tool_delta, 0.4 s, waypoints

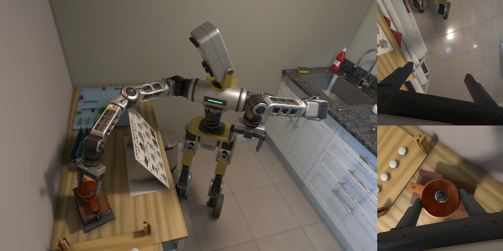R -346 881 578, -17 93 -33, -89 0 45, 78. L 291 703 706, 0 100 0, 96 0 -27, 110. Base. Camera 1047, 5 66 75, 100 -8 0

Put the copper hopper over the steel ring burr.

R498499505500500500490 L500500500 B500500500
